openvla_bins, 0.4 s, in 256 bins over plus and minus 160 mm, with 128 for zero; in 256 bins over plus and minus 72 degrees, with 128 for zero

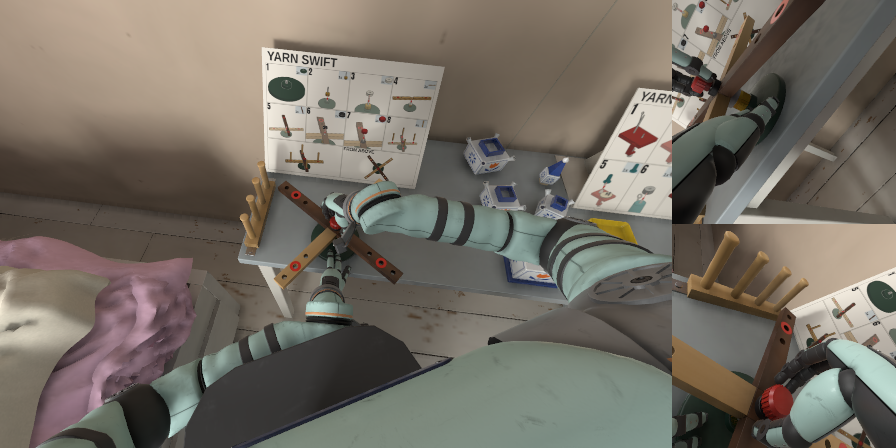R 0 -3 666, -3 49 87, -57 -73 39, 38, tips 13 14 104, 18 65 105, 3 65 105. L -19 152 685, -17 44 88, -12 88 -46, 25, tips 47 -87 63, 23 -121 81, 4 -129 85. Base. Camera 670, 4 -49 -87

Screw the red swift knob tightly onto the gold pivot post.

129 129 128 130 87 55 122 128 128 128 128 128 128 128 128 128 128 128 128 128 128 128 31 128 128 128 128 128 128 128 127 129 128 128 128
